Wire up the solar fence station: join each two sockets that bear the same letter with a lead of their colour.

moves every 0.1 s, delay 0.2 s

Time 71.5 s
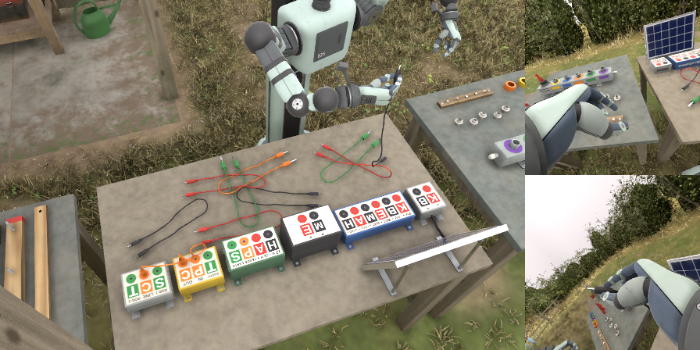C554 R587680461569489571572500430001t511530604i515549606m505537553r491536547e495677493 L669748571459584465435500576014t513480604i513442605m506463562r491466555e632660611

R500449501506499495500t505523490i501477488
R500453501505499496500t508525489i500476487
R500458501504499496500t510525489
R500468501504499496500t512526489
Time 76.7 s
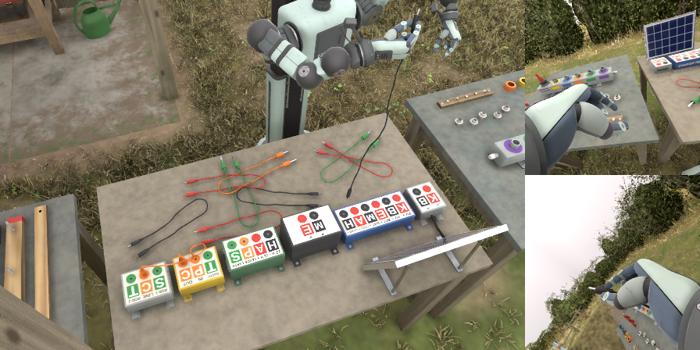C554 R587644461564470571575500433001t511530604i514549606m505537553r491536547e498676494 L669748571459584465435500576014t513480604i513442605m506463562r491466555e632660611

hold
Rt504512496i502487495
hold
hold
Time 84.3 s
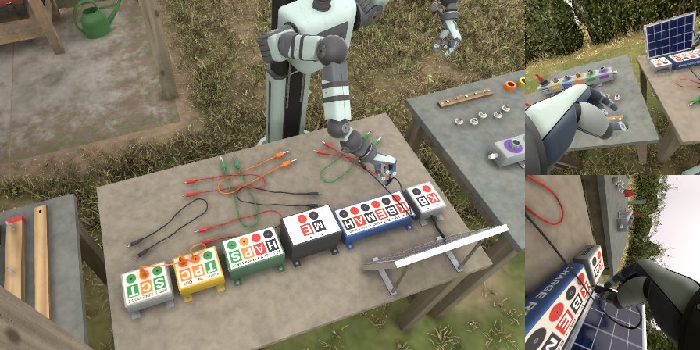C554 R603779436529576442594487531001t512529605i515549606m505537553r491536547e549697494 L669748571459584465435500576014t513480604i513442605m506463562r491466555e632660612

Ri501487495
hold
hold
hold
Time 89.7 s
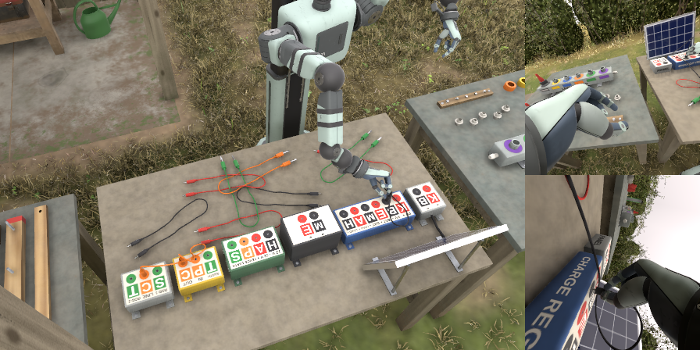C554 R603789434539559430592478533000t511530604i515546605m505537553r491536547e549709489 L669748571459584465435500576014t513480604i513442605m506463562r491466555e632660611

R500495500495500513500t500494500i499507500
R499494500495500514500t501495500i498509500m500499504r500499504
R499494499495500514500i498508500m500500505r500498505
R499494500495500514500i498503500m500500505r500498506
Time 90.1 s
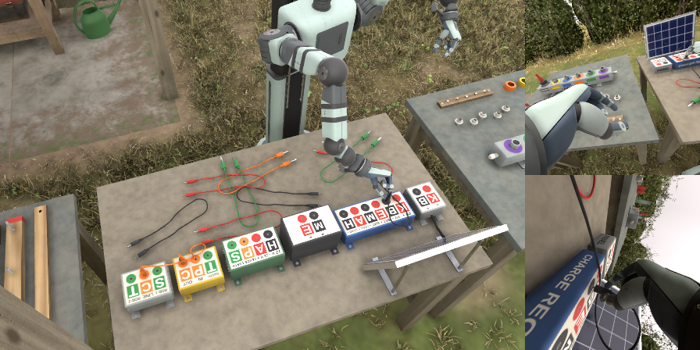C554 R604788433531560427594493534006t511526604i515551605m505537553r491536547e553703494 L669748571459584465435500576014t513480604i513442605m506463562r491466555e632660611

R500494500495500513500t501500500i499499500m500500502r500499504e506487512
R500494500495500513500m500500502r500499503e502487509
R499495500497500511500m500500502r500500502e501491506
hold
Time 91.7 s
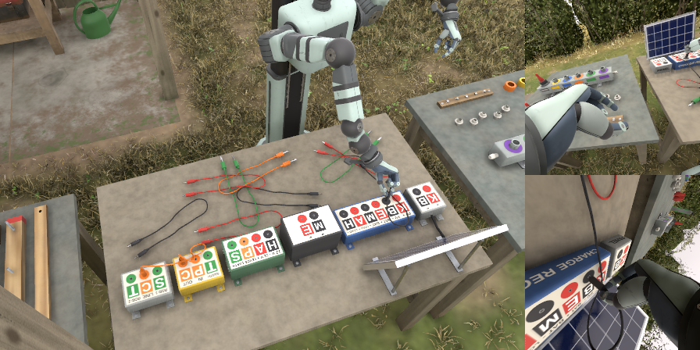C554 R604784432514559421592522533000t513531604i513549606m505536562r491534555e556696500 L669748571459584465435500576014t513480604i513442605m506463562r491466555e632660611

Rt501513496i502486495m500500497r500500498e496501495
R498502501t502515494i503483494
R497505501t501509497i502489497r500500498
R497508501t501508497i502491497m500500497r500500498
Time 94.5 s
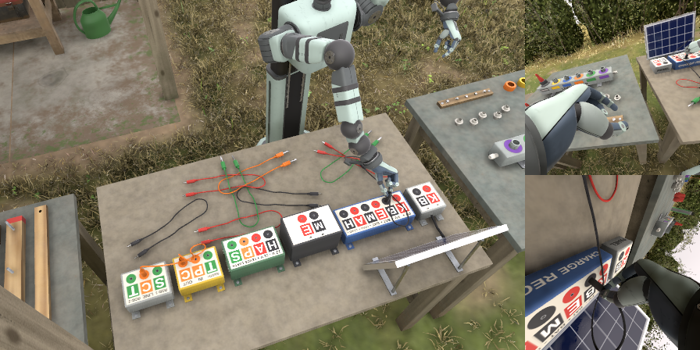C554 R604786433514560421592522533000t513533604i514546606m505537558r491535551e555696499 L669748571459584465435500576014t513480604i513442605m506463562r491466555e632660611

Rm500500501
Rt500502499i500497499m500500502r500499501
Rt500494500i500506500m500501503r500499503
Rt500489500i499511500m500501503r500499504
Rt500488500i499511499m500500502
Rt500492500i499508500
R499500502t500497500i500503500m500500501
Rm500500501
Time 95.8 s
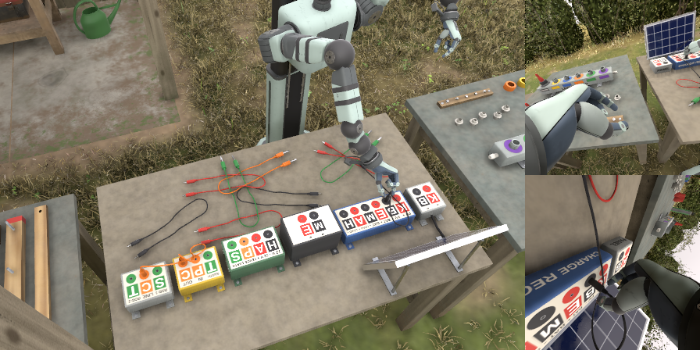C554 R604786433514559421592522533014t513521604i513558605m505537562r491534555e555696500 L669748571459584465435500576014t513480604i513442605m506463562r491466555e632660611

R494481518504501501500e492477508
R494481521508503502500e494477512
R496484519512504503500
R496487515515505503500
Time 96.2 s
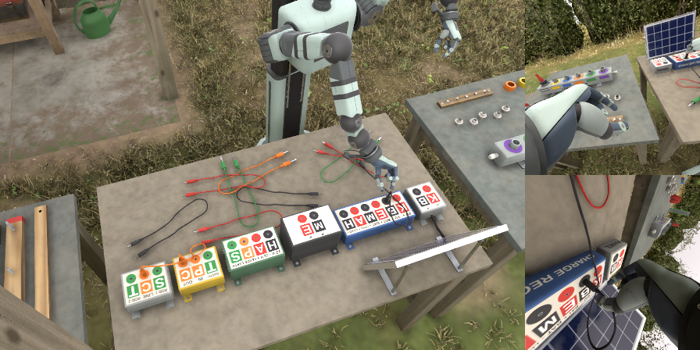C554 R603780439513563423592521533014t513521604i513558605m505537562r491534555e552687503 L669748571459584465435500576014t513480604i513442605m506463562r491466555e632660612

R496490513517506503500
R496492513518506504500
R496493514518505504500
R496494514517505503500
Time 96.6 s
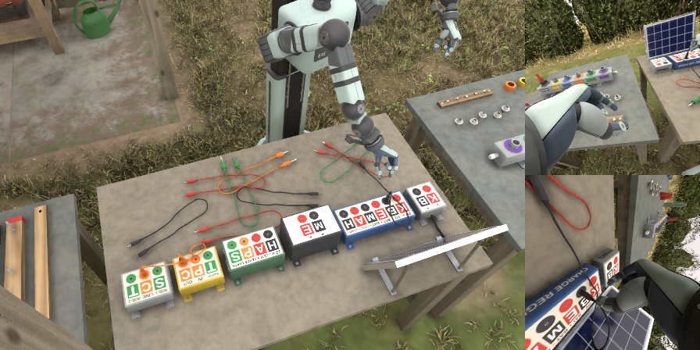C554 R601775446504579439594518530014t513521604i513558605m505537562r491534555e549681505 L669748571459584465435500576014t513480604i513442605m506463562r491466555e632660611

R496496514517505502500
R497498515517505502500
R496501514518505503500
R495503514518505503500
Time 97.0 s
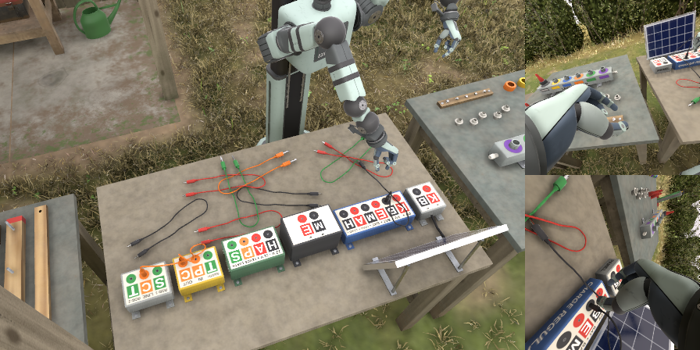C554 R600774453497592461595515527014t513521604i513558605m505537562r491534555e545680502 L669748571459584465435500576014t513480604i513442605m506463562r491466555e632660611

R496504514518504502500
R496506513518504502500
R496508512518504502500
R496509512518504502500
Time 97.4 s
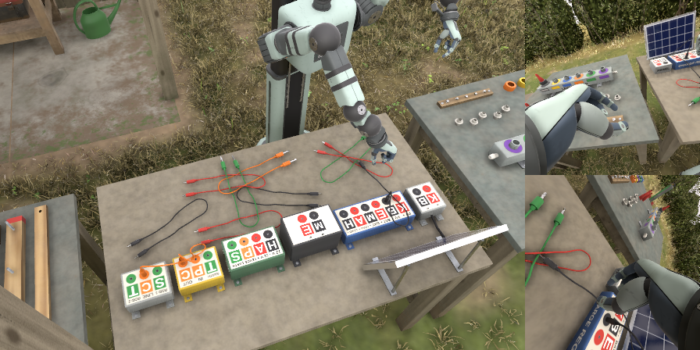C554 R598776460491599488596511524014t513521604i513558605m505537562r491534555e541684496 L669748571459584465435500576014t513480604i513442605m506463562r491466555e632660611

R497510511517504501500
R496512510518504501500
R497513509518503501500
R497513507518503501500
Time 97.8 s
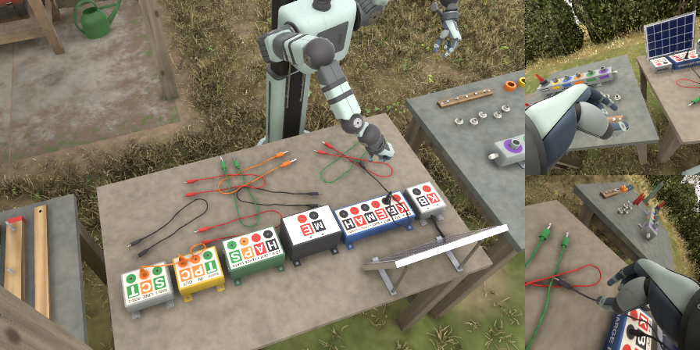C554 R597780465489598515597508521014t513521604i513558605m505537562r491534555e537693488 L669748571459584465435500576014t513480604i513442605m506463562r491466555e632660612

R497514507518503501500
R497515507518503501500
R498516506518503501500
R498516505518503500500
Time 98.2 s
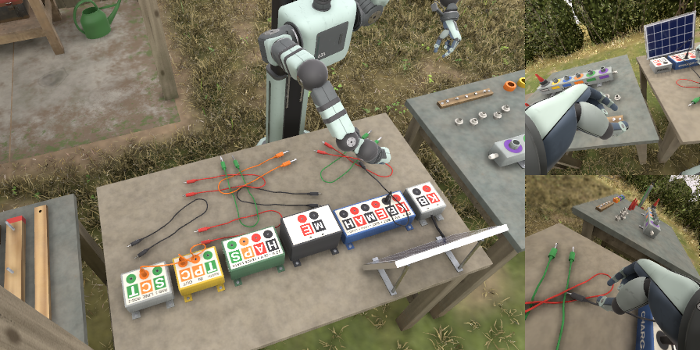C554 R596786469488590541598504518014t513521604i513558605m505537562r491534555e533708481 L669748571459584465435500576014t513480604i513442605m506463562r491466555e632660612

R498517505518503500500
R498518504516502500500
R497520505511501500500
R498521506505501500500
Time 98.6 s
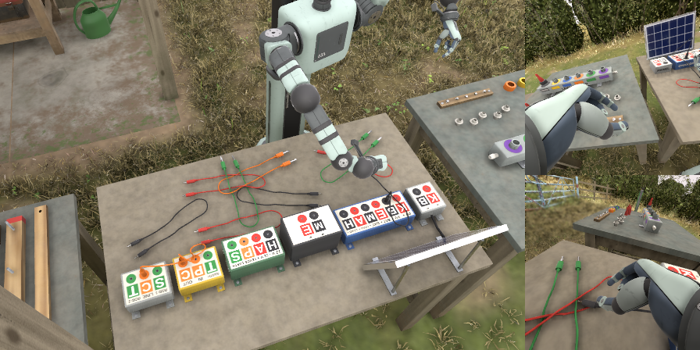C554 R596793472490576564599501515014t513521604i513558605m505537562r491534555e530728478 L669748571459584465435500576014t513480604i513442605m506463562r491466555e632660612

R499513504
hold
R499499501500500500500
hold
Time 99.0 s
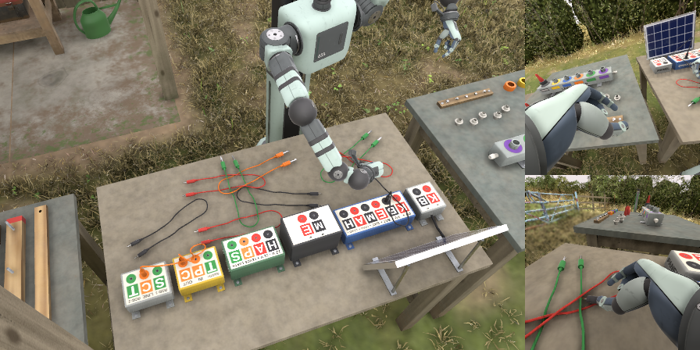C554 R595800473490571570599500514014t513521604i513558605m505537562r491534555e530735479 L669748571459584465435500576014t513480604i513442605m506463562r491466555e632660612

hold
R495484497499502500500
R490468493498503500500
R480461488497504499500
R471464485497505499500
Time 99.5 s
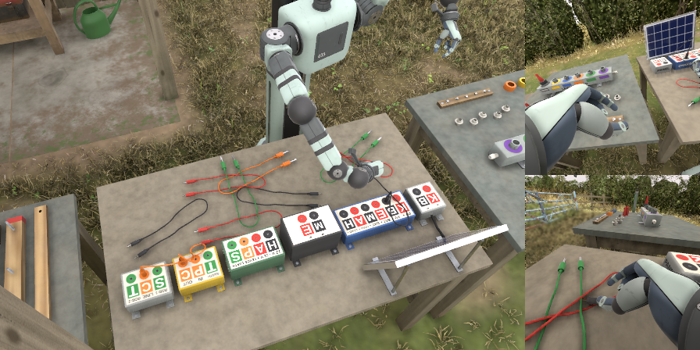C554 R594794472492572569599500511014t513521604i513558605m505537562r491534555e527728477 L669748571459584465435500576014t513480604i513442605m506463562r491466555e632660612

R463469483497505500500
R458476483498505500500
R456482482498505500500
R454485482497504500500
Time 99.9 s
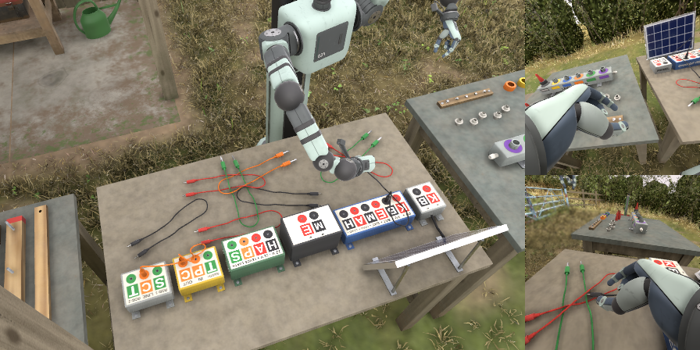C554 R579781465498575566600500504014t513521604i513558605m505537562r491534555e515713476 L669748571459584465435500576014t513480604i513442605m506463562r491466555e632660612

R453488483497504500500
R453491484497504500500
R454494484497504500500
R457496485498505501500
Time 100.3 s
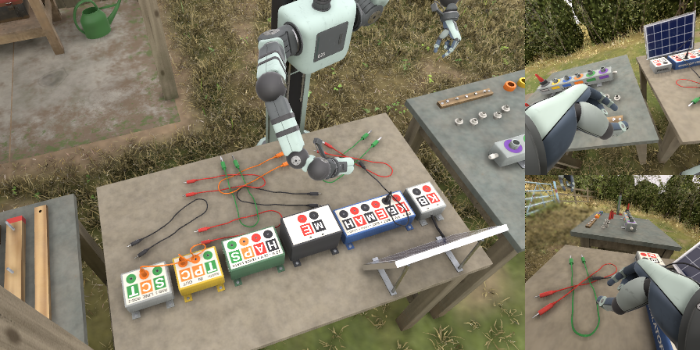C554 R560776457502578563600499497014t513521604i513558605m505537562r491534555e501706477 L669748571459584465435500576014t513480604i513442605m506463562r491466555e632660612

R464498488498504501500
R472499491498502500500
R485499496499501500500
R495499499
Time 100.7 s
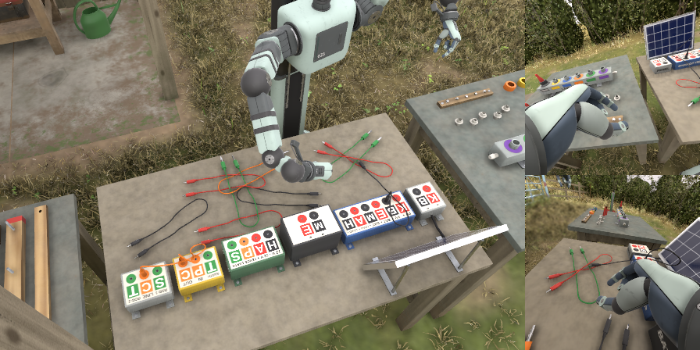C554 R544775451505579561600500491014t513521604i513558605m505537562r491534555e492706479 L669748571459584465435500576014t513480604i513442605m506463562r491466555e632660611

hold
hold
hold
hold
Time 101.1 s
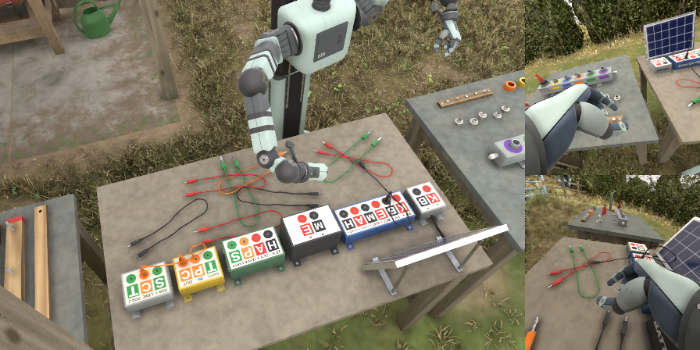C554 R543775451506579560600500491014t513521604i513558605m505537562r491534555e491706479 L669748571459584465435500576014t513480604i513442605m506463562r491466555e632660611

R500499502
R500499503
hold
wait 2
B501502505
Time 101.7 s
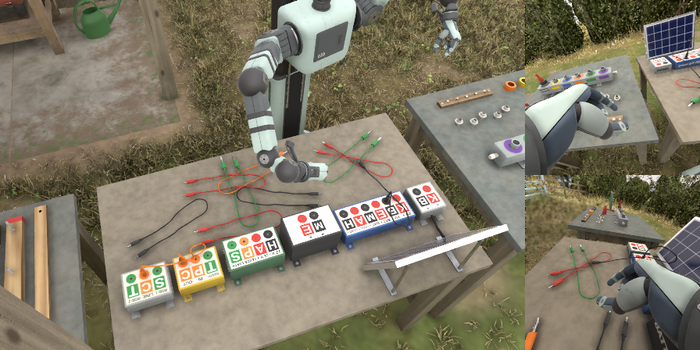C554 R543775451506579560600500491014t513521604i513558605m505537562r491534555e491705479 L669748571459584465435500576014t513480604i513442605m506463562r491466555e632660611

B502507518
R501499501 B504515536
B506522552
B508526560
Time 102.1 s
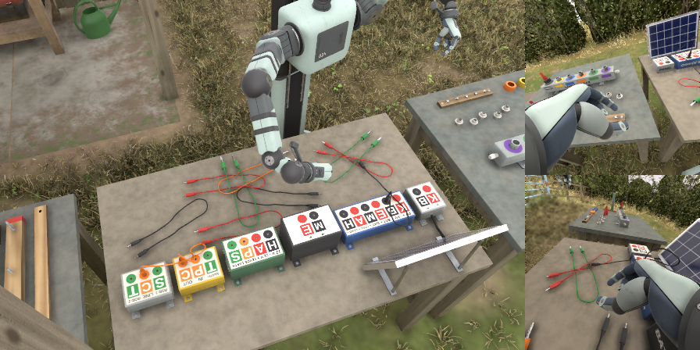C554 R552776452503579561600499496014t513521604i513558605m505537562r491534555e500706477 L672747578461585463431500573014t513480604i513442605m506463562r491466555e634660617

B508526560
B506522553
B504516540
B502508521
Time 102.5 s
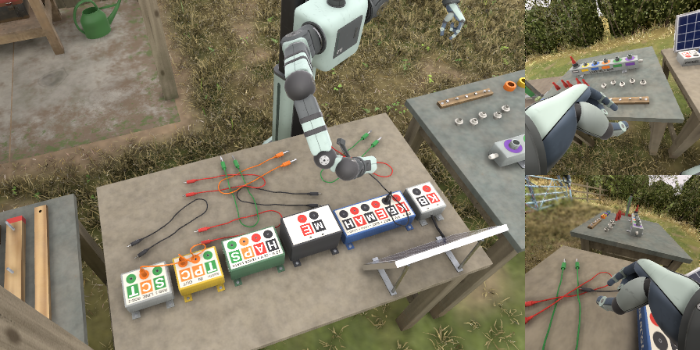C554 R589775460491580560599500514014t513521604i513558605m505537562r491534555e532705475 L685748605467584457420500560014t513480604i513442605m506463562r491466555e639660636

hold
hold
hold
hold
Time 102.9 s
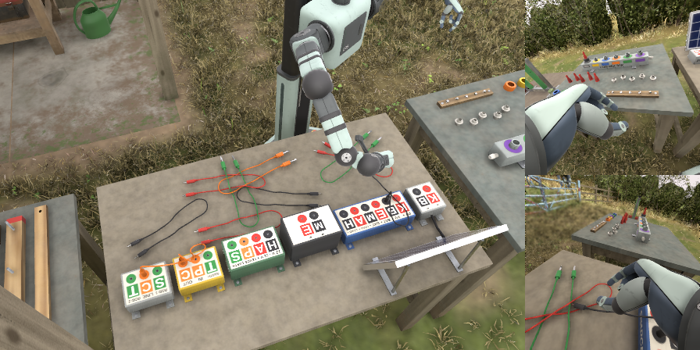C554 R595775462490579560598500517014t513521604i513558605m505537562r491534555e538706476 L685747611470584456418500557014t513480604i513442605m506463562r491466555e639660640

hold
hold
hold
hold
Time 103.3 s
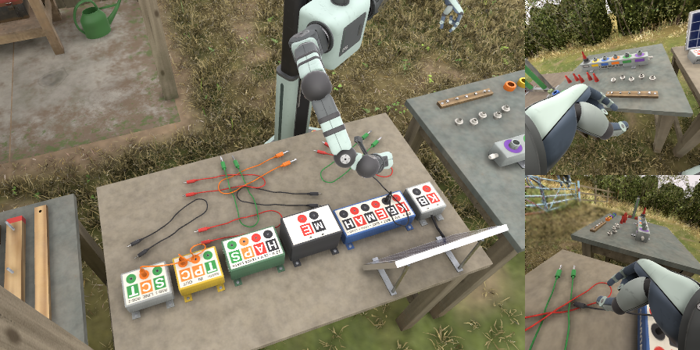C554 R595775462490579560599500517014t513521604i513558605m505537562r491534555e538706475 L685748611469584456418500557014t513480604i513442605m506463562r491466555e639660640

hold
R499502501
R500516500
R501532499
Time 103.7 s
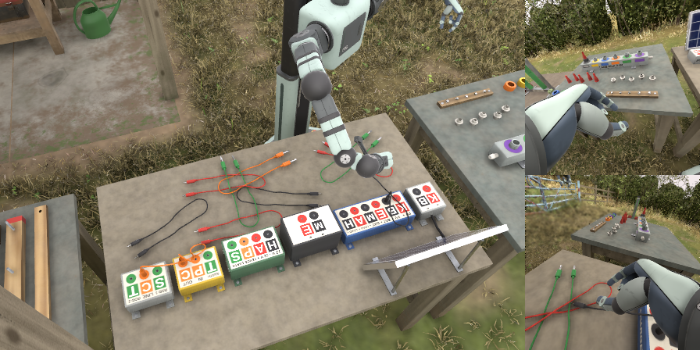C554 R595776462490579560599500517014t513521604i513558605m505537562r491534555e538706475 L685748610469584456418500557014t513480604i513442605m506463562r491466555e639660640

R502542500
R501545501
R500539502
R499529503
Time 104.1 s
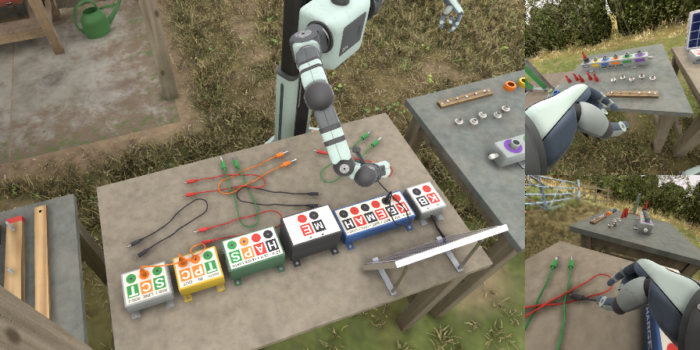C554 R596792461489579560598500517014t513521604i513558605m505537562r491534555e542718473 L685748610469584456418500557014t513480604i513442605m506463562r491466555e639660640

R499515503
R499504502
hold
hold
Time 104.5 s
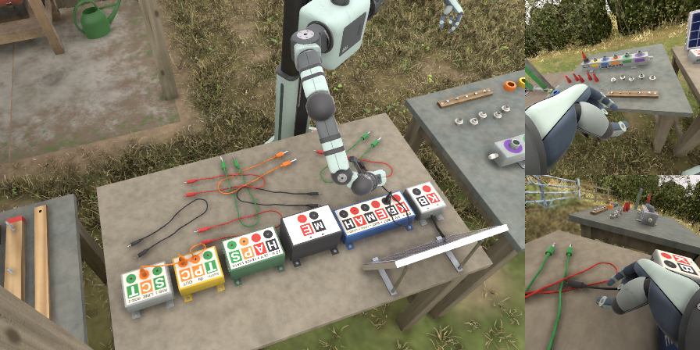C554 R595800462489580560598500517014t513521604i513558605m505537562r491534555e543724473 L685748611469584456418500557014t513480604i513442605m506463562r491466555e639660640

R498500515500492500500
R497502529500485500500
R496502535500482500500
R496502532500484500500
R497501520500490500500
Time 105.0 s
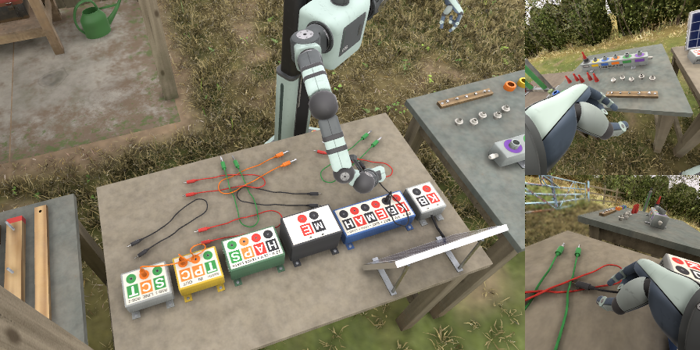C554 R594801469481580558595500531014t513521604i513558605m505537562r491534555e548721474 L685748610469584456418500557014t513480604i513442605m506463562r491466555e639660640

hold
hold
R499499501
hold
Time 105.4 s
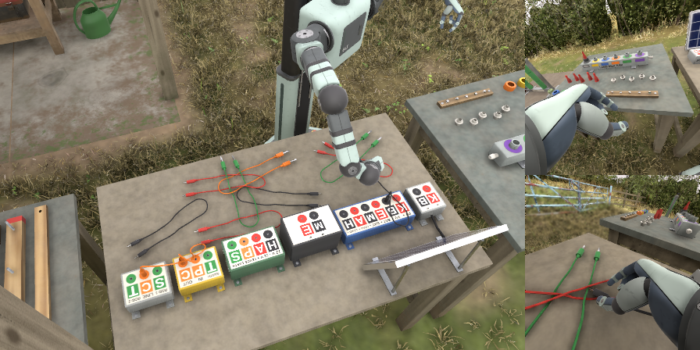C554 R594802476474580554590500543014t513521604i513558605m505537562r491534555e551719475 L685748611469584456418500557014t513480604i513442605m506463562r491466555e639660640

hold
R500504501t500498500i500502500
R499509501
R499511501
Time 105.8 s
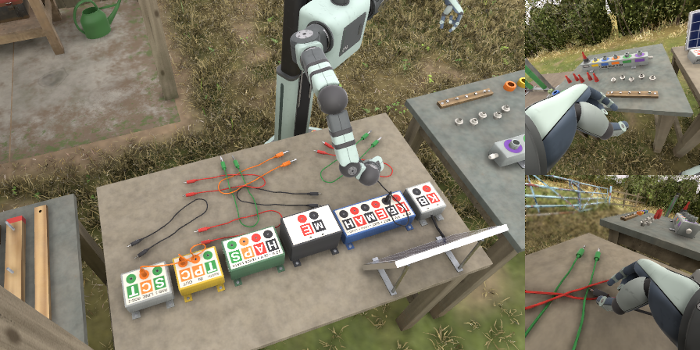C554 R594802476474580555590500543014t513521604i513558605m505537562r491534555e551719475 L685748611469584456418500557014t513480604i513442605m506463562r491466555e639660640

R499510500
R499508501
R499506501
R500503501
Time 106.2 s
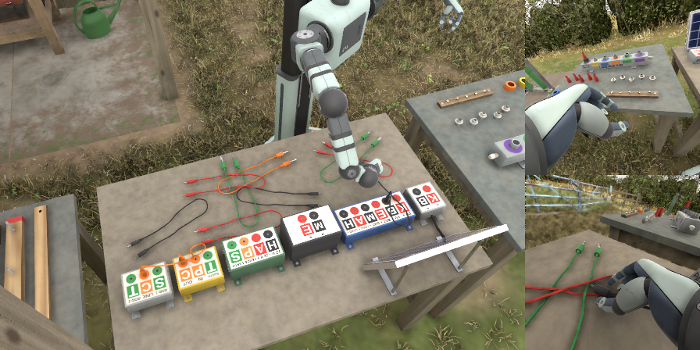C554 R594806476474580555590500543017t513519604i513560605m505537562r491534555e552723475 L685748611469584456418500557014t513480604i513442605m506463562r491466555e639660640

hold
hold
hold
R499500501
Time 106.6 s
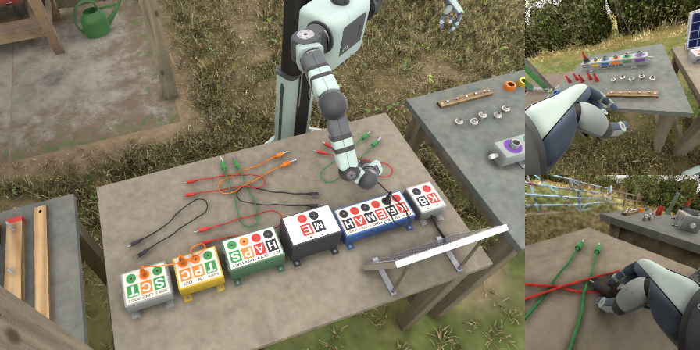C554 R594808476474580555591500543017t513519604i513560605m505537562r491534555e552724475 L685748611469584456418500557014t513480604i513442605m506463562r491466555e639660640

R499501501
R499501501
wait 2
R499502502500503500500t499503500i499497500
R500503502500505500500t499505500i499495500
R499503502500504500500i500495500
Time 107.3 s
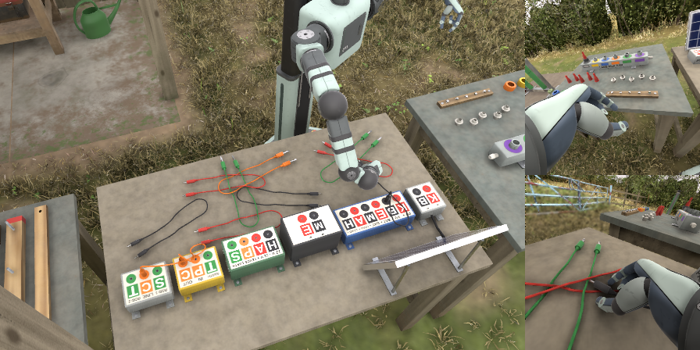C554 R594808476475580555591500541017t514519604i513559605m505537562r491534555e552724475 L685748611469584456418500557014t513480604i513442605m506463562r491466555e639660640

Rt499505500i500495500
Rt499504500i500494500
Rt499504500i500494500
R497504501500501501500t499505500i500493500
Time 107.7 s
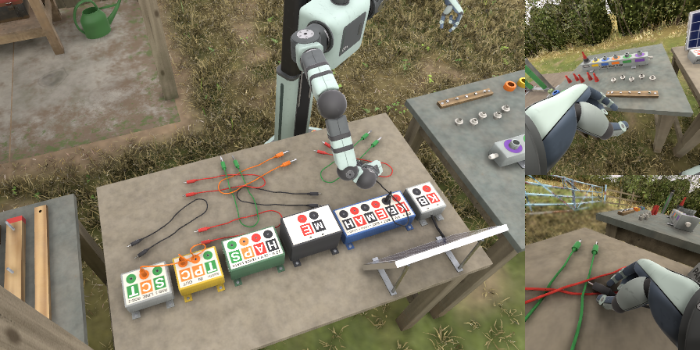C554 R595808477477580556592500538010t514524605i513556606m505537562r491534555e551724475 L685748611469584456418500557014t513480604i513442605m506463562r491466555e639660640

Rt499505500i501491499
Rt499505500i501490499
Rt499505500i501490499
Rt499505499i500492498
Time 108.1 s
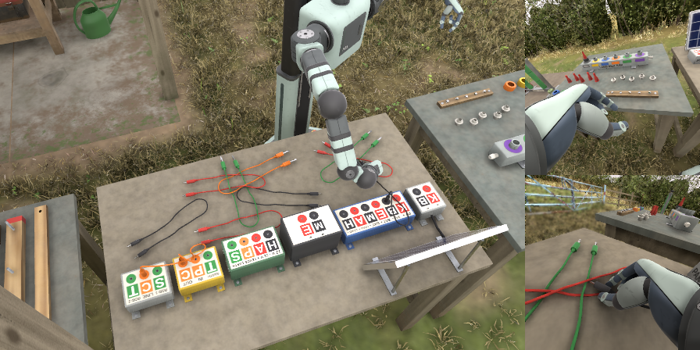C554 R595808477477580556593500538003t514528605i514551607m505537562r491534555e551724475 L685748611469584455418500557014t513480604i513442605m506463562r491466555e639660640

Rt500513496i502484494m500500498r500500498
R497501501t500519493i503477491m500500497
R497499500t501520492i504477490r500500497
R498496500m500500497
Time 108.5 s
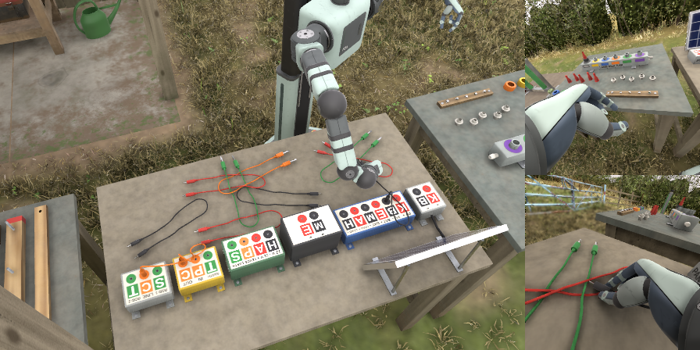C554 R595808477477580556593500538001t514529605i514549607m505537560r491534554e551723475 L685748611469584455418500557014t513480604i513442605m506463562r491466555e639660640

R499493501t500515495i502483494r500500498
Rt500511497i502488496m500500497r500500498
Rr500500498
Rm500500498r500500498
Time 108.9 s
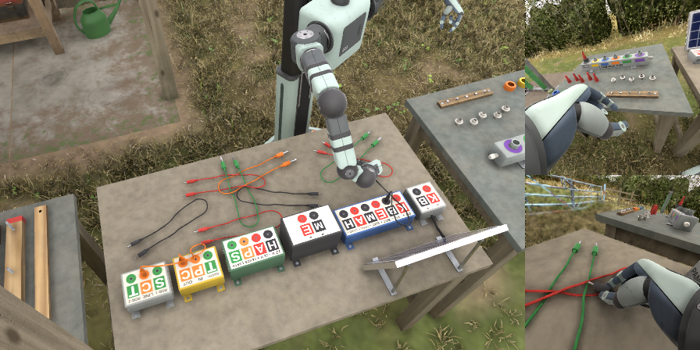C554 R594806477477580556593500538001t513529605i514548607m505537557r491534551e551721475 L685748611469584456418500557014t513480604i513442605m506463562r491466555e639660640

Rm500500498r500501498
R499498500t501513496i502486495m500500498
R499492500t501515495i502484494r500501498
R500485501i503484494m500501498
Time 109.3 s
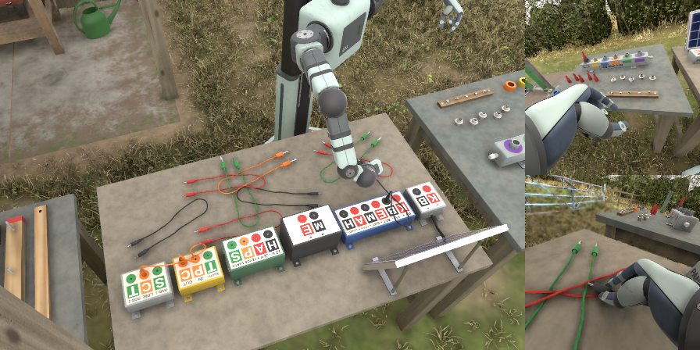C554 R594806476477580556593501538002t513528605i513548606m506537554r491535549e551721475 L685748610469584456418500557014t513480604i513442605m506463562r491466555e639660640

R501480501497500499500r500501499
R502476500493500497500r500501499
R503473499489500495500
R504472498485501493500t502516494i501482493
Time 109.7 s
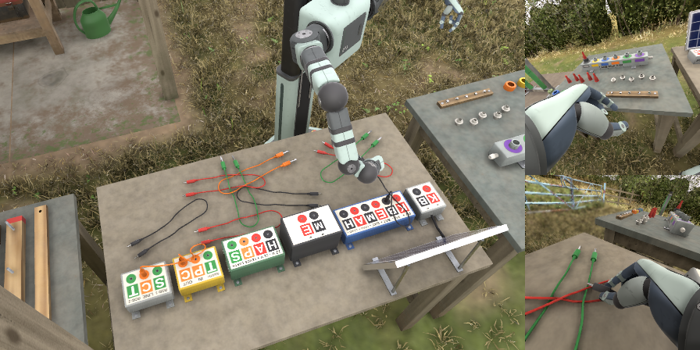C554 R595799476478583552593500538002t512529605i515548607m506538553r491536547e551712476 L685748610469584456418500557014t513480604i513442605m506463562r491466555e639660640

R506472497483501493500t503519493i502480492
R508473496483501493500t504521492i499478490
R511475494483501493500t505523491i496479490
R513477492483501493500t506516495i500484493
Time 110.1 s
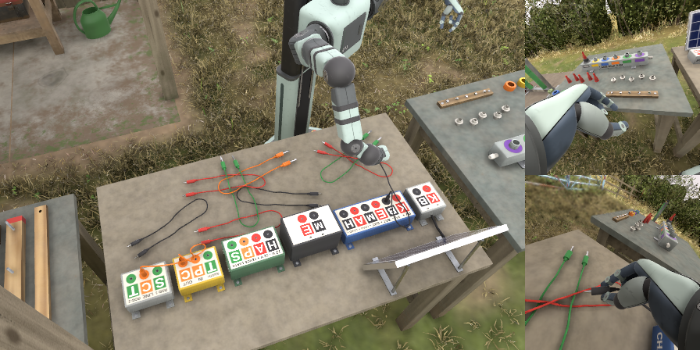C554 R598787474488594531593500536000t508530604i516546606m506538553r491536547e554693483 L685748611469584456418500557014t513480604i513442605m506463562r491466555e639660640

R514480491483501493500t506514496i501485495
R515482490483501493500
R517484489482501493500
R518487488482501493500
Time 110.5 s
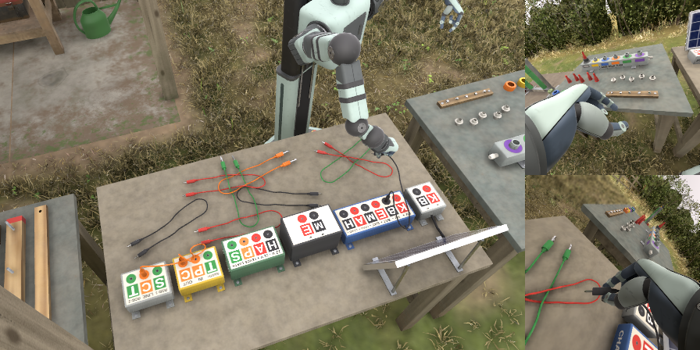C554 R605778469499600506594499535001t507528605i513546606m506538553r491536547e557681491 L685748611469584456418500557014t513480604i513442605m506463562r491466555e639660640

R519490487483500493500
R520492486483501493500
R520495486483501493500
R520498485483501493500
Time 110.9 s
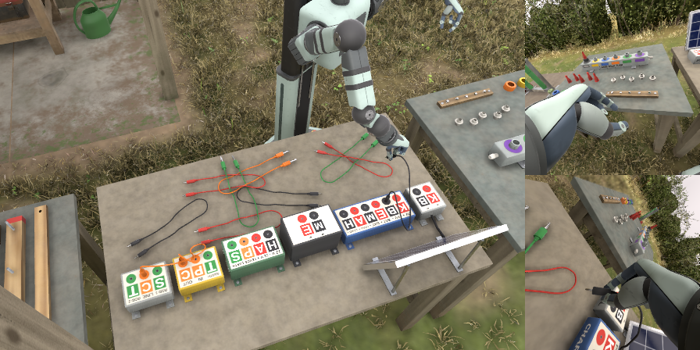C554 R614774463509598480594498534001t507527605i514545606m506538553r491536547e561677497 L685748611469584456418500557014t513480604i513442605m506463562r491466555e639660640

R519501484483501493500
R519504484482501493500
R518507484482501493500
R518509484483501493500t507519494i503485494
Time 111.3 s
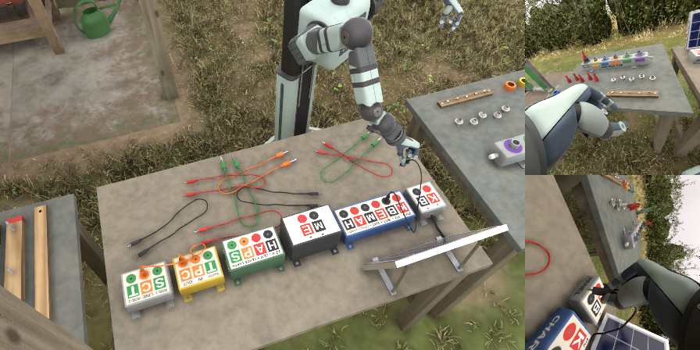C554 R623774455518588456594498533001t507527605i514545606m506538553r491536547e566678499 L685748611469584456418500557014t513480604i513442605m506463562r491466555e639660640

R516512483483501494500t506517495i502487495
R514515484483501494500t506518495
R511517484488501495500
R508518485494501497500t506518494i503485494
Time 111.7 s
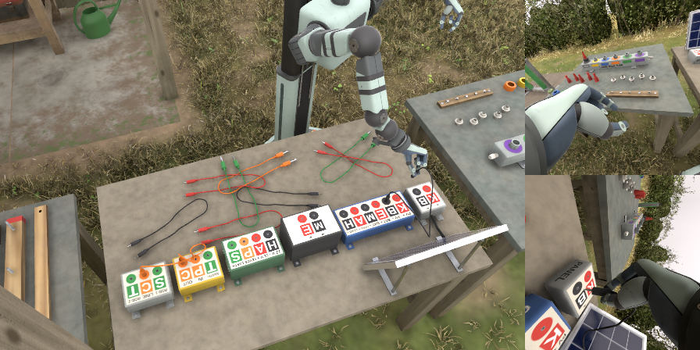C554 R631778447524572435595498532001t508527605i514545606m506538553r491536547e573686497 L685748611469584456418500557014t513480604i513442605m506463562r491466555e639660640

R503511491t506516495i503485494
R500503497
Rt505516495
hold
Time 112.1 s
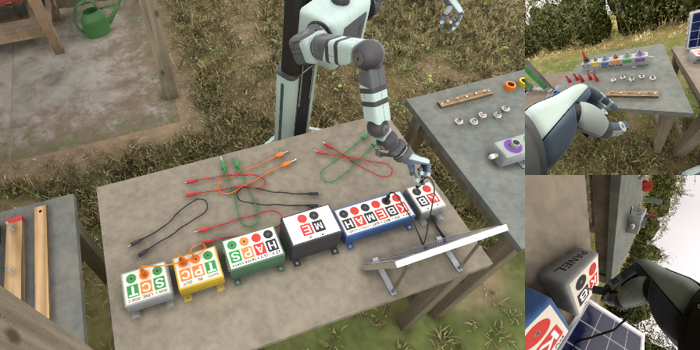C554 R633783442525568431595497532000t508528605i516545606m506538553r491536547e575692494 L685748610469584456418500557014t513480604i513442605m506463562r491466555e639660640

hold
hold
hold
hold
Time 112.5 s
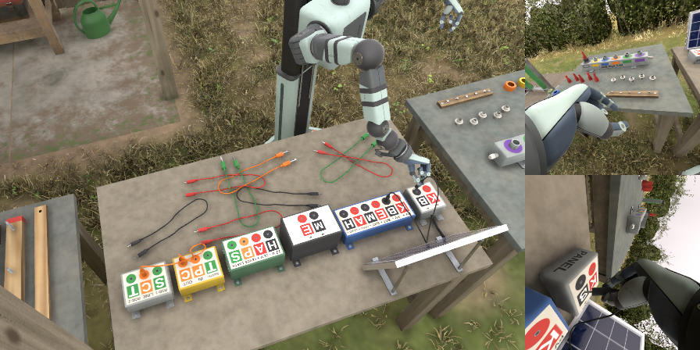C554 R633783442525568431595497532000t507529605i517544606m506538553r491536547e575692494 L685748611469584456418500557014t513480604i513442605m506463562r491466555e639660640

hold
hold
hold
hold
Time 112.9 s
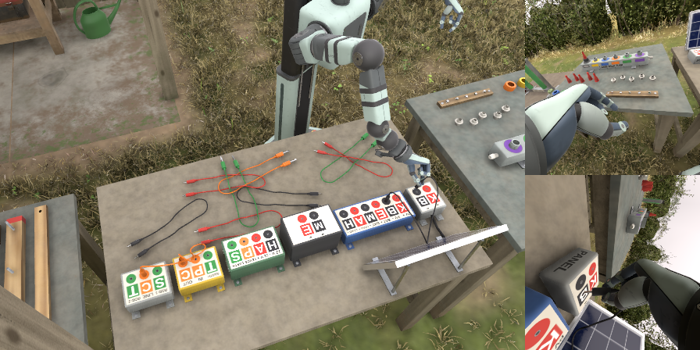C554 R633783442525568431595497532000t507529605i518544606m506538553r491536547e575692494 L685748611469584456418500557014t513480604i513442605m506463562r491466555e639660640

hold
hold
hold
hold
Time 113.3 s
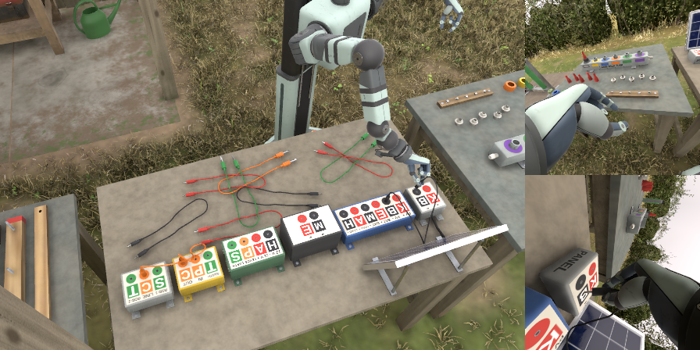C554 R633783442525568431595497532000t507529605i518544606m506538553r491536547e575692494 L685748611469584456418500557014t513480604i513442605m506463562r491466555e639660640

hold
R499500500500500499500
R499500500502500494500
R499499500505500489500
